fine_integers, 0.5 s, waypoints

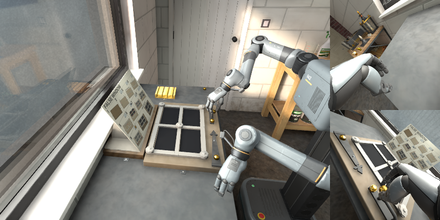R 548 -84 78, 1 1 -100, 90 44 1, 17, tips 17 29 124, 25 62 124, 6 63 125, -13 42 56. L 548 399 56, 1 0 -100, -49 -87 0, 32, tips 16 -23 124, 26 -71 125, 6 -71 124, -13 -40 66. Base. Camera 704 862 718, 12 -81 -57, -99 -13 -1
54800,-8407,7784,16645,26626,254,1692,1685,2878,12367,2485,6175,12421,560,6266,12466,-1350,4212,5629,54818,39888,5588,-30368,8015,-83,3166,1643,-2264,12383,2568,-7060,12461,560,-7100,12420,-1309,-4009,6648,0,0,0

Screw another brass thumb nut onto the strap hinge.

54783,6043,5851,12275,28896,346,230,1774,4243,11993,2482,5758,12322,560,5631,12226,-1331,4177,5697,54797,39849,5638,-30369,8019,-89,3155,1653,-2266,12388,2594,-7038,12457,560,-7092,12422,-1316,-4008,6659,1,0,2
